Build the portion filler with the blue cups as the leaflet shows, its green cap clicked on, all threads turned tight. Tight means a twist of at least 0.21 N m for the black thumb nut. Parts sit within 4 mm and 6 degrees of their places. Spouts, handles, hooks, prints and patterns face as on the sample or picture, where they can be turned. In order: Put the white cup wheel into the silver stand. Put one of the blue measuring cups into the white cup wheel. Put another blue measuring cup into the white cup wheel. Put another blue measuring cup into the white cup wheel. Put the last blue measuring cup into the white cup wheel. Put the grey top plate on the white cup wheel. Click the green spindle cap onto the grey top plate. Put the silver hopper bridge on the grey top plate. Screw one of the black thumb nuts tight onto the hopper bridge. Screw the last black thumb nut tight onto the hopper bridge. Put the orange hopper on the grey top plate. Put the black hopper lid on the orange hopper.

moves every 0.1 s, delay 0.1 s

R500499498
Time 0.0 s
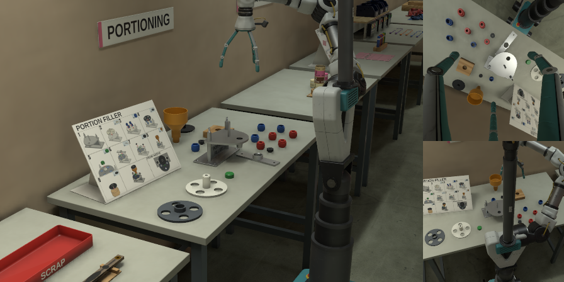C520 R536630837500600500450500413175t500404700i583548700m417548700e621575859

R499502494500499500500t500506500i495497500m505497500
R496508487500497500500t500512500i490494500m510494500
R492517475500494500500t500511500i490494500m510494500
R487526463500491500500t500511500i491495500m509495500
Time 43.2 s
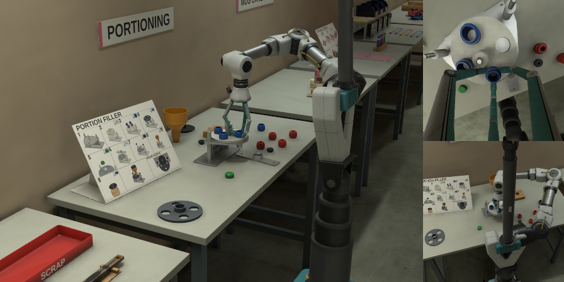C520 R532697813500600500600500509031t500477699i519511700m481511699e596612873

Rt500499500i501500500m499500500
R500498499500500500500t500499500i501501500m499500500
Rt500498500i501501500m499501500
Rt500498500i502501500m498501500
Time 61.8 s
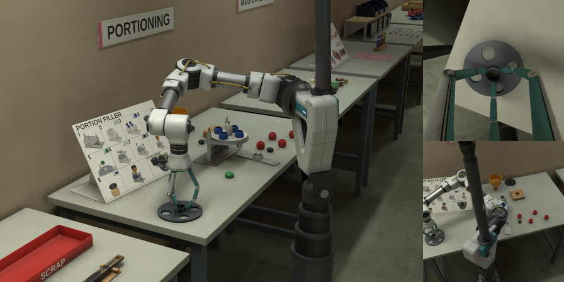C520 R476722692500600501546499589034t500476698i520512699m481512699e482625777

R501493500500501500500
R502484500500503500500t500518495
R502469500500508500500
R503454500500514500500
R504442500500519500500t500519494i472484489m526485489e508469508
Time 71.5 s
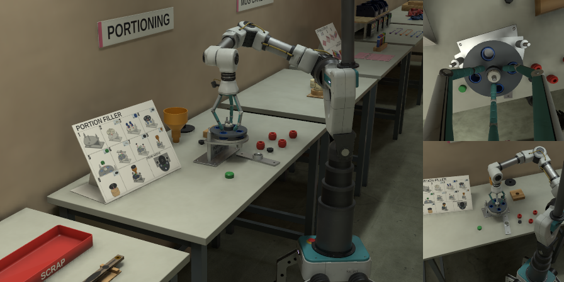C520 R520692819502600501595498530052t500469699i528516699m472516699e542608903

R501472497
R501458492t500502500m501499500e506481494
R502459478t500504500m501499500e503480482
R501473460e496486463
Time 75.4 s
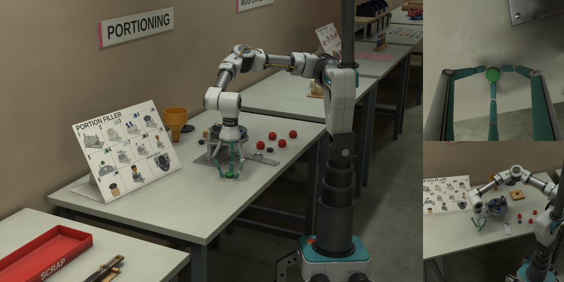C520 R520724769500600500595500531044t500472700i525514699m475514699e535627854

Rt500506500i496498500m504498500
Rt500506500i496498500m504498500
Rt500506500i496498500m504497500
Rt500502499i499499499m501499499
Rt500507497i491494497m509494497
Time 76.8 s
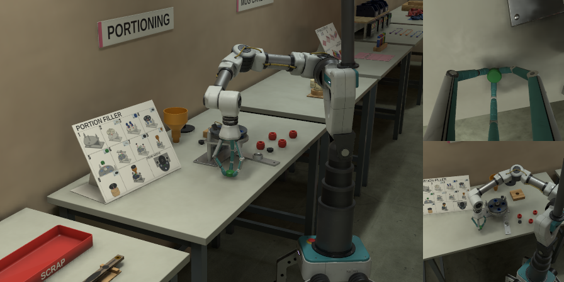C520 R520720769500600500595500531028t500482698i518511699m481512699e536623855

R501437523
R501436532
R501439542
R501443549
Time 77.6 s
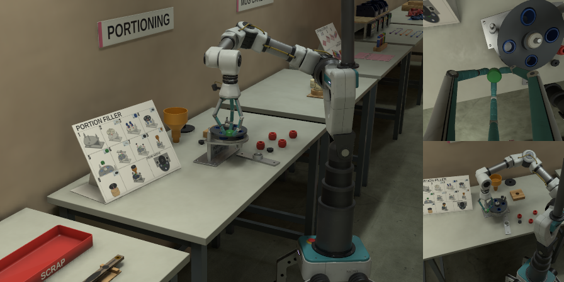C520 R520686792499600499595501531028t500482698i518511699m481512699e539605879

R501476562e516491558
R501489558
R501503542
R501512524
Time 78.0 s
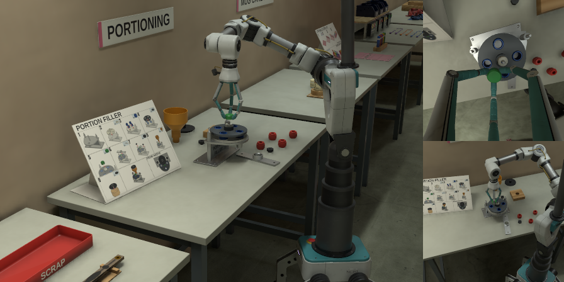C520 R520677813499600499595501531029t500482698i518511699m481512699e544601899

R501513508
R501509501
hold
hold
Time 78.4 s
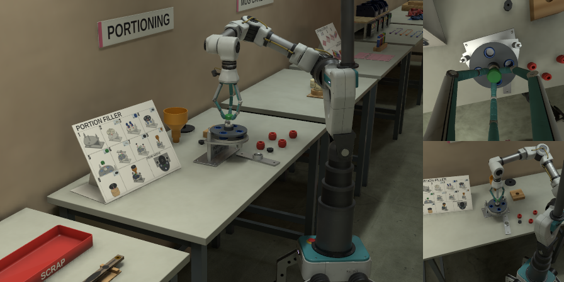C520 R520680819500600500595500531029t500482698i518511699m481512699e545603904

hold
R501500498
R501502498
R501504498i479490492m522487491
R501506499
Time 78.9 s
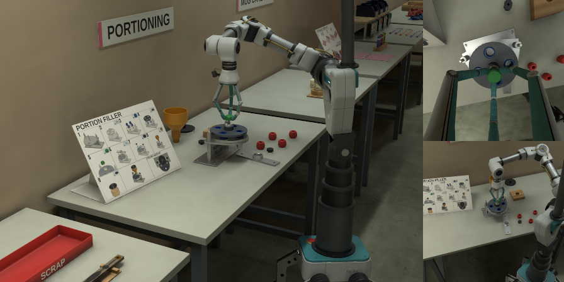C520 R520681819500600500595500531029t500482698i518511699m481512699e545603904

R501506499
R501507500m521488492
R501507499
R501507499
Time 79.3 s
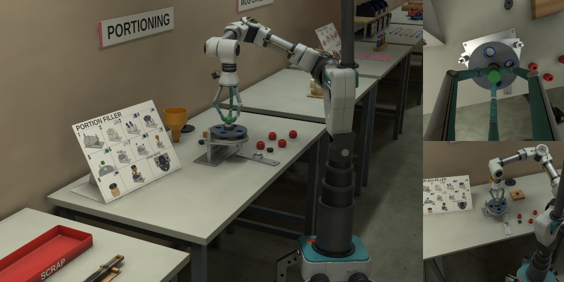C520 R520683819500600500595500531028t500482698i518511699m481512699e544604904

R501507499
R501506499
R502504499
R501499499
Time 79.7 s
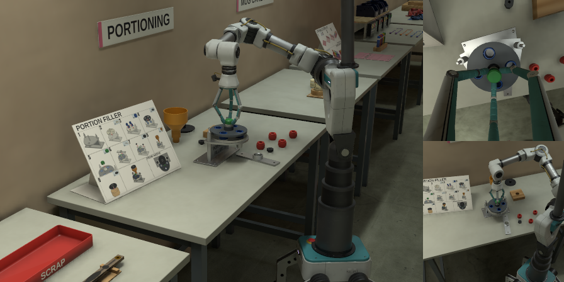C520 R520685819500600500595500531028t500482698i518511698m481512699e544605904

hold
hold
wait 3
Rt500520493i471485488m531483487
R501500499t500531488i459477479m543476478
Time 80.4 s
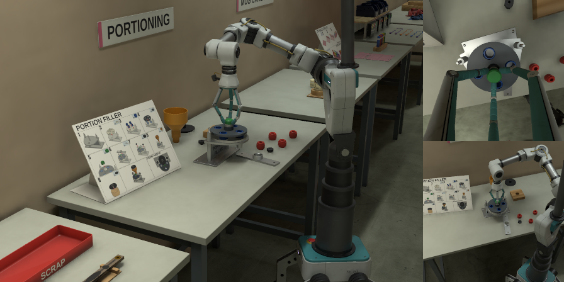C520 R520685819500600500595500531028t500482698i518511698m481512699e544605904

R501501499t500532487i458477478m544475477
R502503499
R502505499i457478478
R502507499
R501508499
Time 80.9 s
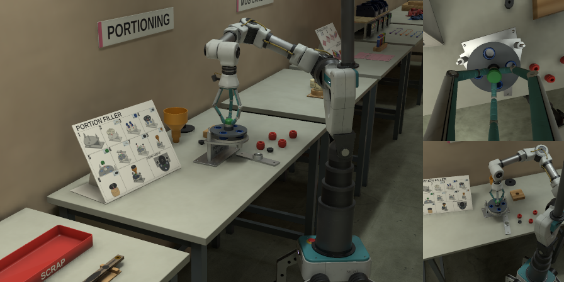C520 R520685819500600500595500531027t500483698i517510698m482512698e544605904

R501510499
R501511499
R501512499t500532486i459476479m542474479
hold
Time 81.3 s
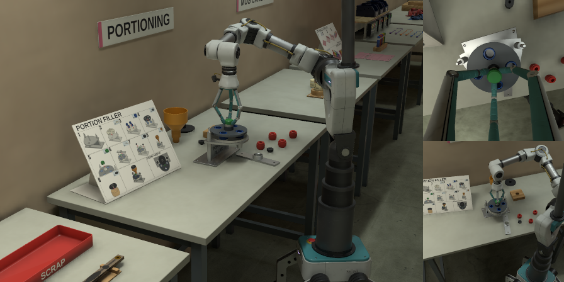C520 R520686819499600500595501531027t500483698i518510698m482512698e544605904

hold
hold
R502503499
R501497499
R501496499
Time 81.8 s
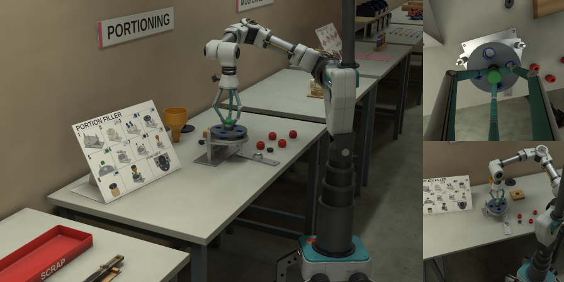C520 R520686819500600500595500530027t500483697i518510698m482512698e544606904

hold
hold
hold
hold
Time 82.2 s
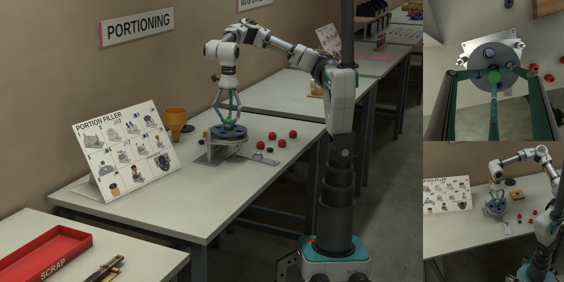C520 R520686819500600500595500531027t500483697i518510698m482512698e544605904

R502496499t500517495i478487492m522486492
Rt500500499i500500501m500500501
Rt500499500i501500500m499500500
Rt500499499i501500499m499501499
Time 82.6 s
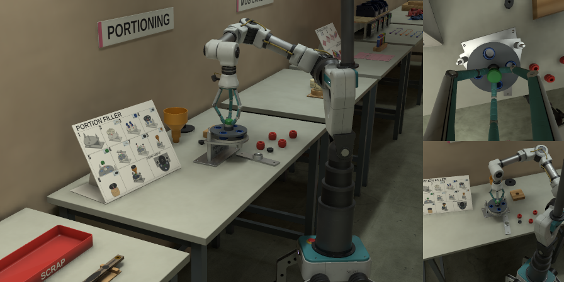C520 R520685819500600500595500531031t500481698i520511699m480513700e544605904

R501497499t500499500i501500499m499501499
Rt500499500i501501500m499501500
Rt500494501i503502500m497502500
Rt500493501i504503500m496501500
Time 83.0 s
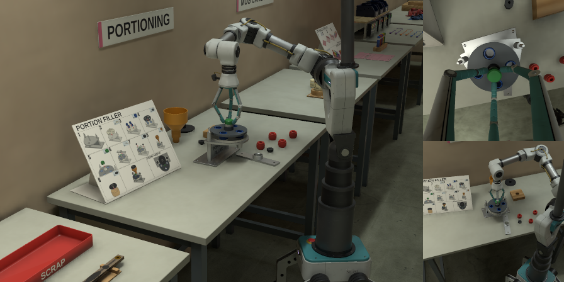C520 R520685819500600500595500531035t500479698i521512699m478514699e544605904

Rt500494501m498500500
Ri501501501
R502500498t500499501
hold
hold
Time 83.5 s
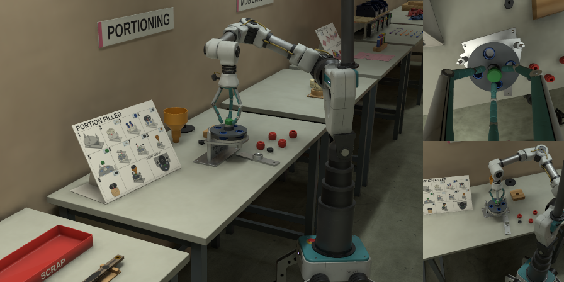C520 R520685819500600500595500531045t500471699i525514700m475515699e544605904

hold
hold
R501491499t500494500i505503500m495502501
R502484499500498500500t500489500i510506500m490505501
R504481498500491500500t500485500i513508500m487507500
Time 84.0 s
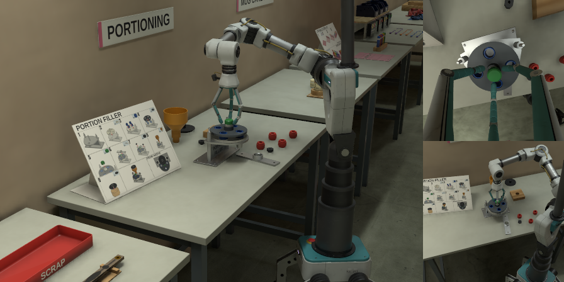C520 R520684819500600500595500531052t500467700i528516700m472516700e544605904

R507485498500484500500t500489500i510506500m490506500
R510490498500478500500
R512493498500476500500
R514495498501475500500
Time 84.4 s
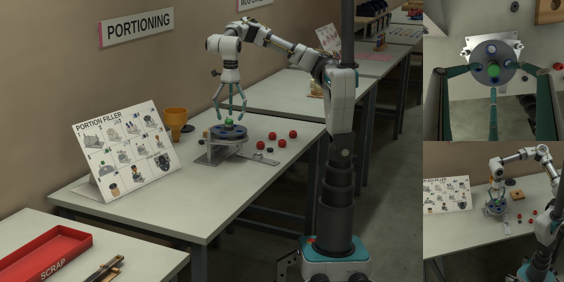C520 R522679818500600500589500546078t500454700i539523700m461523700e545604904

R515496497501474500500
R515496497500474500500e500502502
R515497497500474500500e500502502
R514497498500475499500e500502502
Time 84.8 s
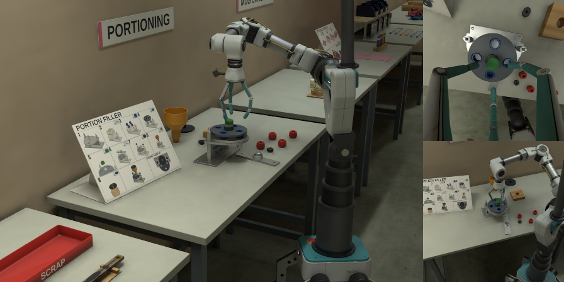C520 R526678818500600500572500570079t500454700i540523700m461523700e545604904

R514498498500475500500
R515498497500475500500
R515498497500474500500
R515498497500474500500
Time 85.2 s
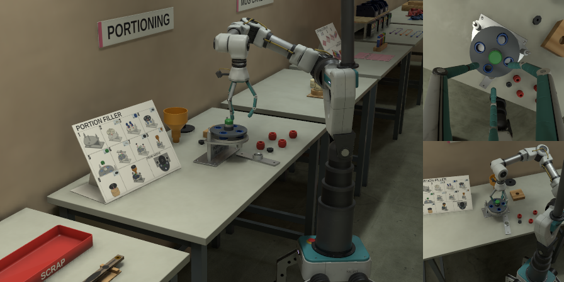C520 R530678817500600500549500587079t500454700i540523700m461523700e545605905

R515499497500474499500
R515499497500475499500
R515499498500475500500
R515499497500475500500
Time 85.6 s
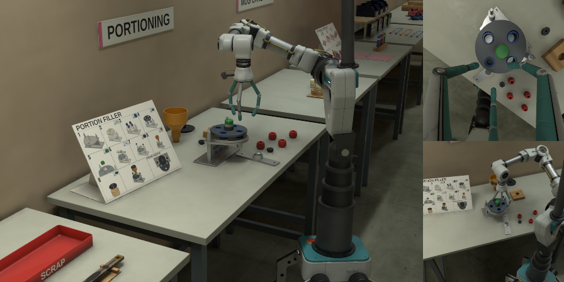C520 R535678817500600500523500597079t500454700i540523700m461523700e544606905

R515500498500475500500
R514501497500474500500
R514502497500474500500e499503499
R514503497500474500500e499503500
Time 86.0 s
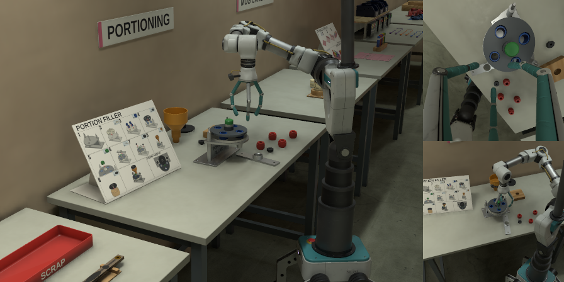C520 R539678816500600500494500600079t500454700i540523700m461523700e543608905

R514503497500475500500e498506501
R514504498500475500500e497509500
R513506498500475500500e497509500
R512507498500475500500
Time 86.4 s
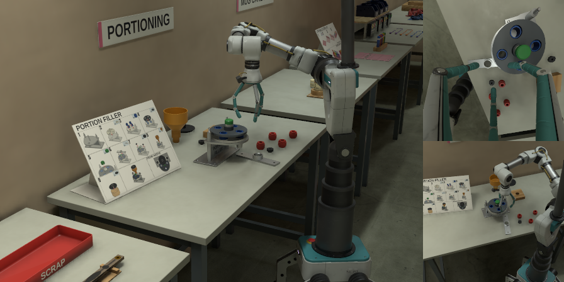C520 R543679816500600500466500594079t500454700i540523700m461523700e542609904

R512508497500474500500
R511509497500474500500
R510509498500474500500
R509510498500475500500
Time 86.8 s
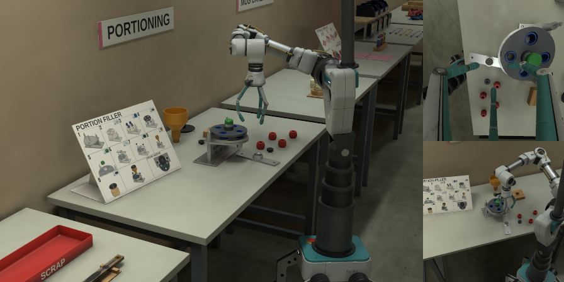C520 R547682815500600500441500581079t500454700i540523700m461523700e541612904

R508510498501475500500
R508511498501475500500
R507512498500475500500
R506512499500475499500
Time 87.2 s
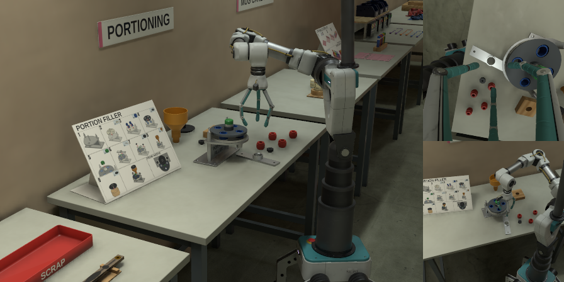C520 R549686815500600501419500558079t500454700i540523700m461523700e539616902

R505512499500474500500e498510502
R504512499500474500500
R504513498500475500500
R504513499500476500500
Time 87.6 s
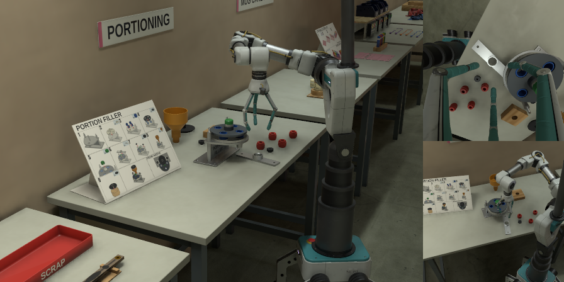C520 R550690815500600500407500536079t500454700i540523700m461523700e539619902

R504516499500478500500
R503524499500485500500
R503535499500492500500
R502547499
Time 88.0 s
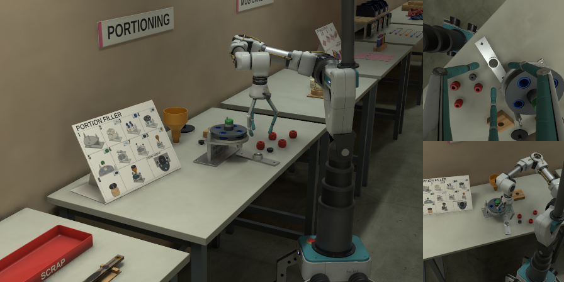C520 R551696815500600500401500514079t500454700i540523700m461523700e538623902

R502554500
R502547499
R502535499e498519501
R501520499e500508501
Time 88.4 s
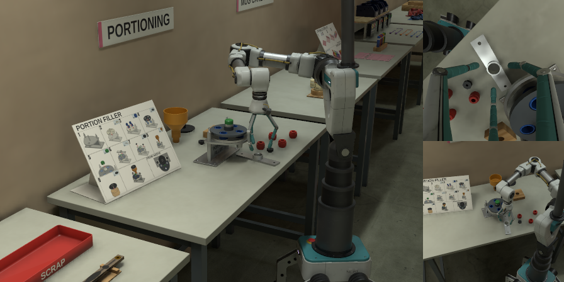C520 R552712815500600500401500513079t500454700i540523700m461523700e536632902

R501510499e500504502
R501504499
hold
hold
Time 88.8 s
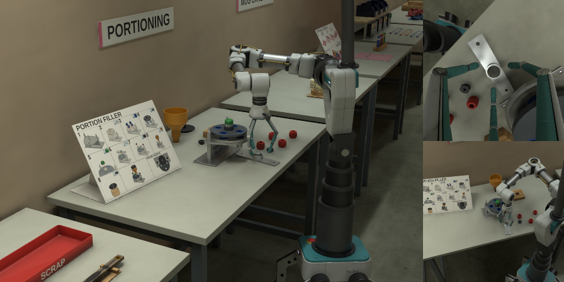C520 R552716815500600500401500513079t500454700i540523700m461523700e536635901

hold
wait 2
R501503499t500505500i496497500m504497500
R500507499
R500511499t500505500i496497500m505497500
